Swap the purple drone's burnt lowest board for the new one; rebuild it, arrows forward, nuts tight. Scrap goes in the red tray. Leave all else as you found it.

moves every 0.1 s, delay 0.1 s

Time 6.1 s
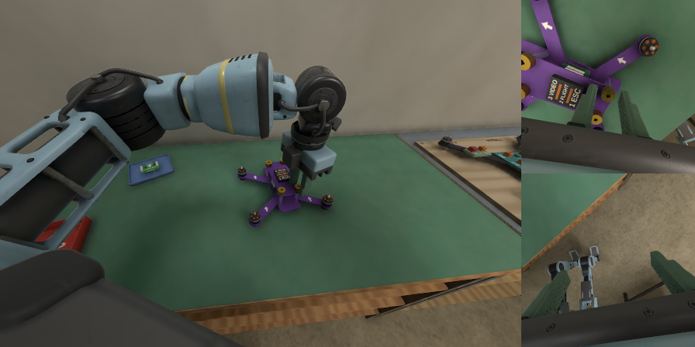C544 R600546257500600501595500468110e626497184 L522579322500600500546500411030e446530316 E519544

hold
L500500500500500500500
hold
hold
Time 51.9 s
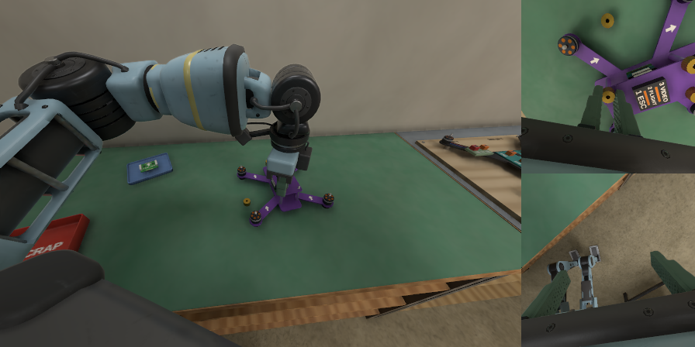C544 R600544257500600501595500468110e625496184 L513578318500600500512500599016e436523315 E519544

L501501500499443501500
L500501500500444500500
L500501500500444500500
L500501500500444501500e502489497
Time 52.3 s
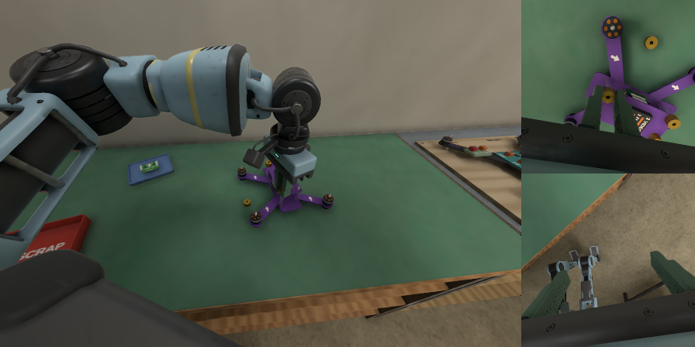C544 R600546257500600501595500468110e625497184 L513579319500600500434500575016e436521315 E519544

L500501500499444501500
L500501500499444501500
L500501500500444501500
L500501500500444501500
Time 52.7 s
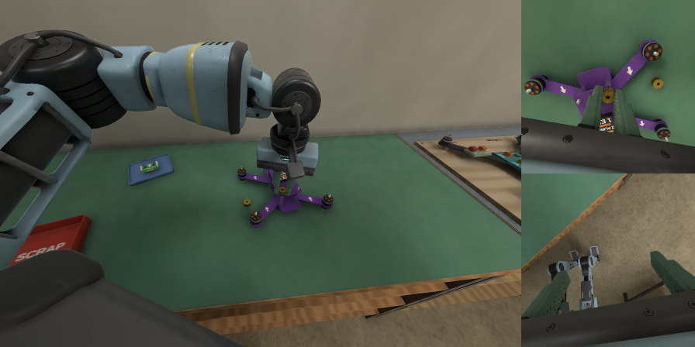C544 R600546257500600501595500468110e625497184 L513579319500600500400500501016e436517313 E519544

L500501500500444501500e502488496
L500500500500444501500
L500500500499443501500
L500500500499447501500
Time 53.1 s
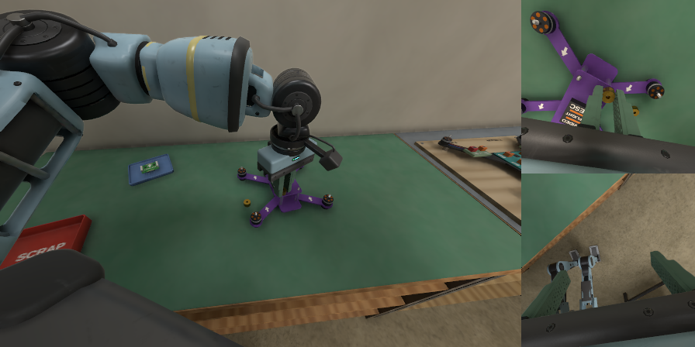C544 R600546257500600501595500468110e625497184 L513579319501600501432501427016e437513312 E519544

L500500500499467501500
hold
hold
hold
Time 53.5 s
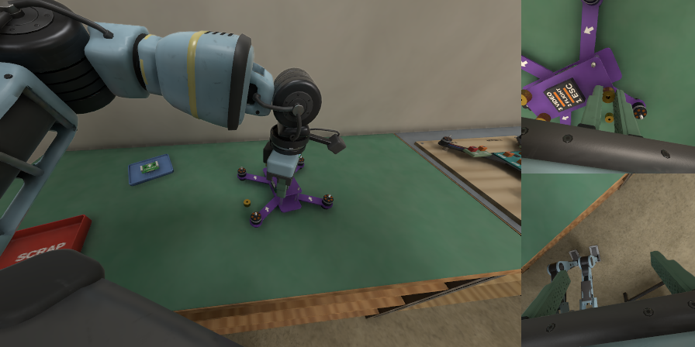C544 R600546257500600501595500468110e625497184 L513579319500600500466500406016e437511311 E519544

L500500500500500500510
L500500500500500500509
hold
hold
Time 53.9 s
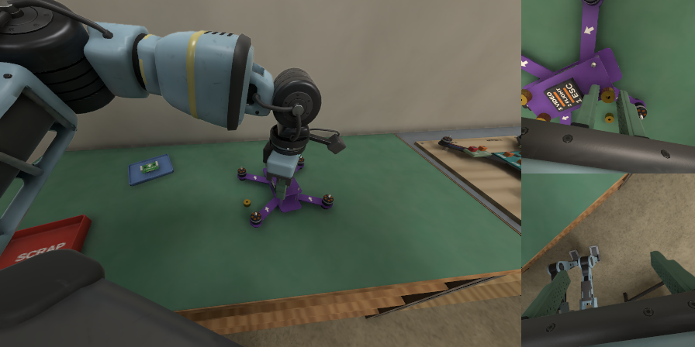C544 R600546257500600501595500468110e625497184 L513579319500600501466501406025e437511311 E519544

L500500500500513501500
L500500500500536500500
L500500500500552500500e498508503
L499501500500558500500
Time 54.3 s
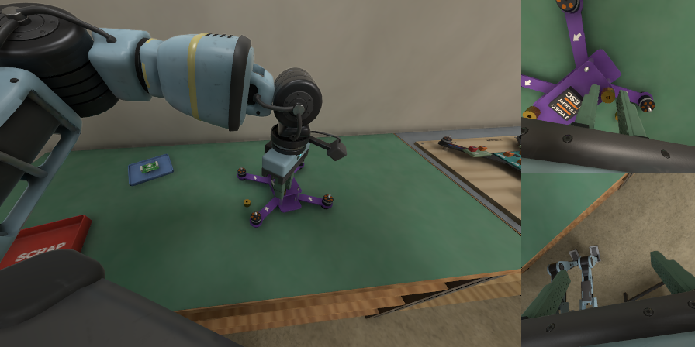C544 R600546257500600501595500468110e625497184 L513579319500600500428500430025e437514312 E519544

L500500500500558500500
L500500500500558499500
L500500500500558499500e498509503
L500500500500558500500
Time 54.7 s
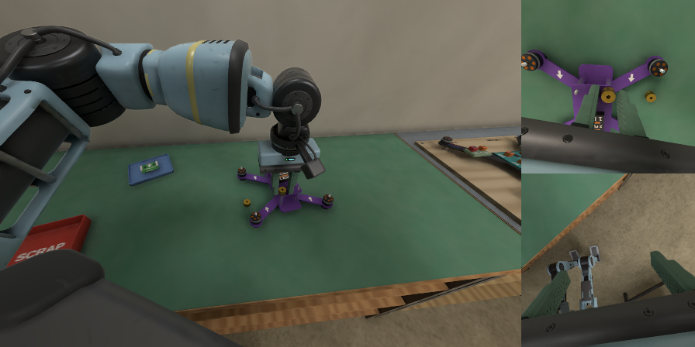C544 R600546257500600501595500468110e625497184 L513579319500600500401500510025e436518314 E519544

L500500500500558500500
L500501500500558500500e500508502
L500500501500559499500
L500499500500559499500
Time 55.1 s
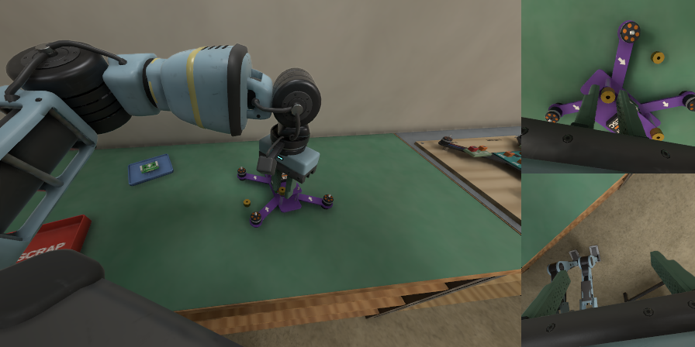C544 R600546257500600501595500468110e625497184 L513579319500600500444500583025e436522315 E519544

L500500500500558499500e499508502
L500500500500558500500
L500500500500558500500
L501500500500559499500e500505501
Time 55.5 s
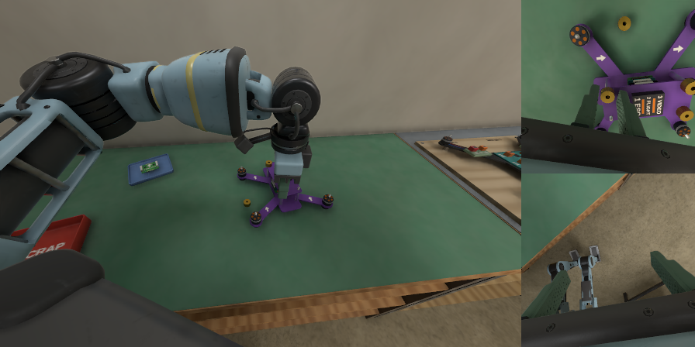C544 R600546257500600501595500468110e625497184 L513579319500600500526500596025e436525316 E519544

L500501500500558499500
L500500500500558500500
L500500500500558500500
L500500500500558499500e501505501
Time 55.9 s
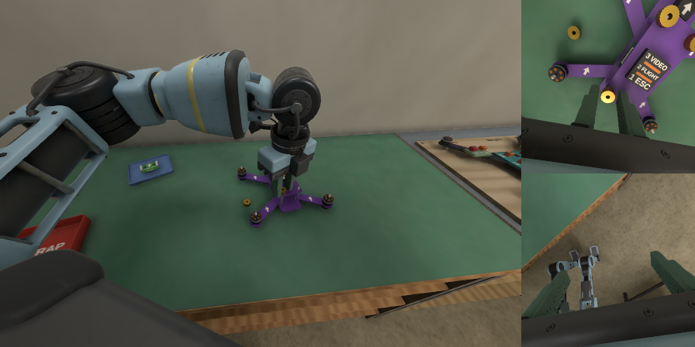C544 R600546257500600501595500468110e625497184 L513579319500600500591500542025e436528316 E519544

L500500500500558499500
L500500500501559499500
L500501500500558500500
L500500500500558500500e501501501
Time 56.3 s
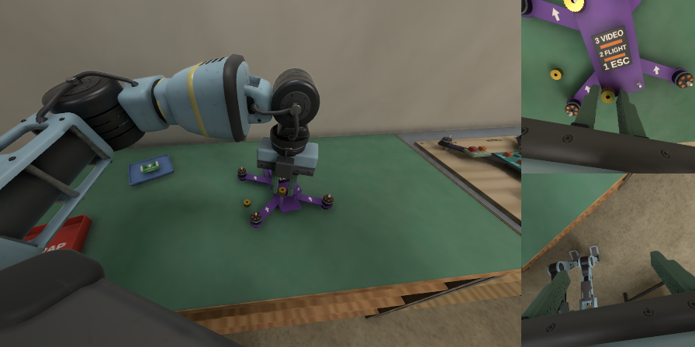C544 R600546257500600501595500468110e625497184 L513579319500600500591500458025e436531317 E519544

L500500500500559500500
L500499500500558499500
L500499500500545499500
L500500500501522500500
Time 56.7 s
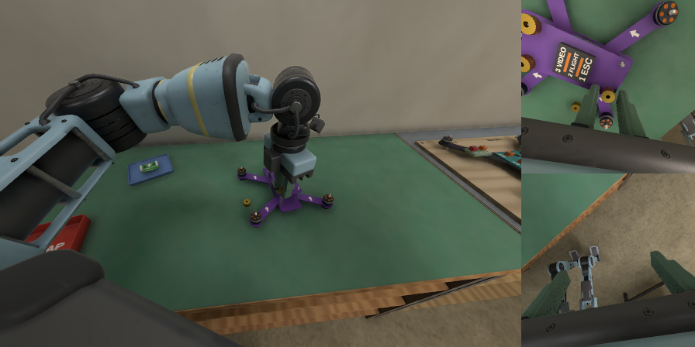C544 R600545257500600501595500468110e625497184 L513579319500600500533499406025e436532317 E519544

L500500500501506500500
hold
hold
L500500500500500500489
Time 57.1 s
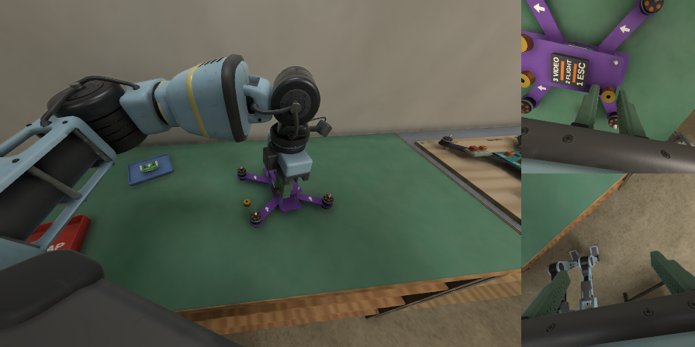C544 R600545257500600501595500468110e625497184 L513579319500600500528500404025e436532317 E519544

hold
hold
hold
L500500500500487500495
L500500500499464501500
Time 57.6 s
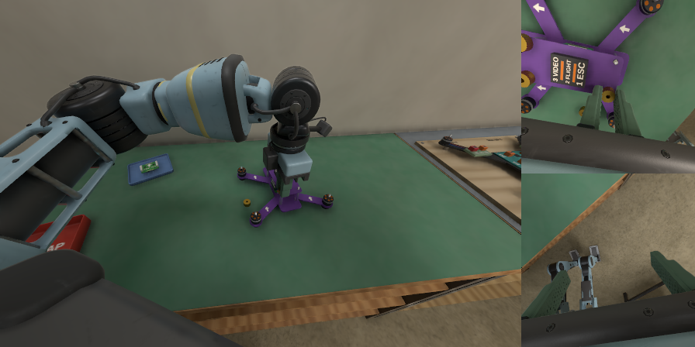C544 R600545257500600501595500468110e625497184 L513579319500600500530500405017e436532317 E519544

L500500500499447501500e500493500
L500500500500443500500
L500500500500442500500
L500500500500442500500
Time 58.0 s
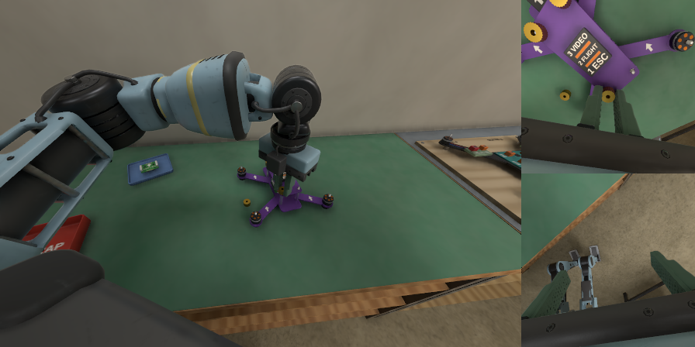C544 R600545257500600501595500468110e625496184 L513578319500600500587500451017e436530316 E519544

L500500500500442501500
L500501500500442501500e501493499
L500501500500442500500
L500501500500441500500
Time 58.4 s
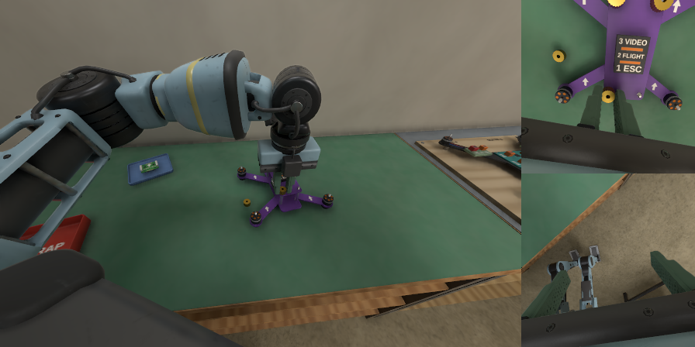C544 R600546257500600501595500468110e626497184 L513580319500600500594500535017e436529316 E519544

L500501500500441500500e499492498
L500501500500442500500
L500501500499442501500
L500501500499442501500
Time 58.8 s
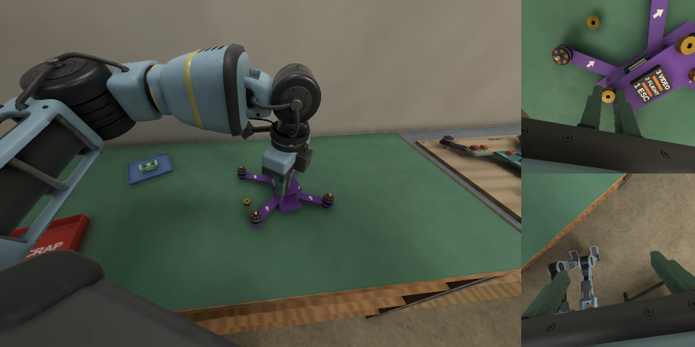C544 R600544257500600501595500468110e625496184 L513577318500600500533500594017e436524315 E519544

L500501500500442501500
L500501500500442501500e500490498
L500501500500442500500
L500501500500442500500
